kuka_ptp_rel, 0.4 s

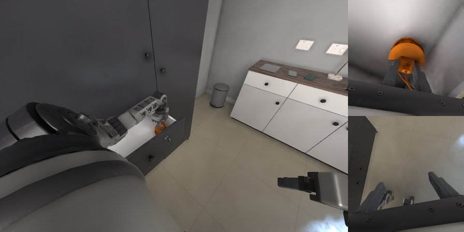R joints 113 43 -112 134 75 -65 -109, 376 -98 319, 37 17 -91, 42 -91 0, 94. L joints 21 41 -6 65 -140 89 93, 425 486 62, -2 0 -100, 97 26 -2, 30. Torso joints 445. Base. Head 44 42. Camera 99 58 625, 53 52 -67, 70 -72 0

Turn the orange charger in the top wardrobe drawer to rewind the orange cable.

R: PTP_REL {A1 -0.02, A2 -0.07, A3 -0.01, A4 -0.04, A5 -0.02, A6 0.00, A7 0.03}
L: PTP_REL {A1 0.66, A2 -1.74, A3 2.78, A4 -1.33, A5 -2.48, A6 0.82, A7 14.60}
L: GRIP(20.1)
